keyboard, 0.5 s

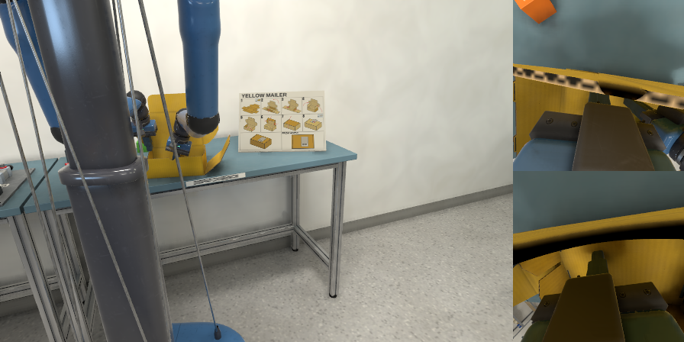R -365 436 1282, -35 93 11, 93 34 10, 0. L -467 358 1314, -2 93 38, 100 0 5, 0. Base. Camera 1302, -1 34 94, 100 4 0

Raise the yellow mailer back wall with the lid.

R> r7 L> f4 s10 i1
